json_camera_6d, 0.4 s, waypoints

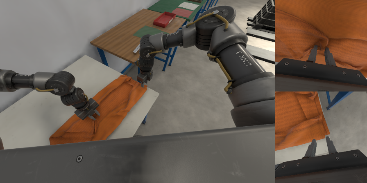R 48 -55 684, 1 53 85, 61 -67 42, 33. L -261 154 606, 16 63 76, 61 -67 42, 25. Base. Head -5 58. Camera 623, 0 -53 -85
{"right": {"position": [0.048, -0.055, 0.684], "rotation": [-0.792, -0.515, 0.329, 0.611, -0.673, 0.417], "gripper": 0.033}, "left": {"position": [-0.261, 0.154, 0.606], "rotation": [-0.772, -0.399, 0.494, 0.614, -0.669, 0.419], "gripper": 0.025}, "base": [0.000, 0.000, 0.000], "head": [-0.088, 1.013]}

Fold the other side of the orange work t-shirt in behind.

{"right": {"position": [0.048, -0.056, 0.683], "rotation": [-0.792, -0.515, 0.329, 0.611, -0.673, 0.417], "gripper": 0.033}, "left": {"position": [-0.262, 0.154, 0.606], "rotation": [-0.772, -0.400, 0.494, 0.614, -0.669, 0.418], "gripper": 0.018}, "base": [0.000, 0.000, 0.000], "head": [-0.088, 1.013]}
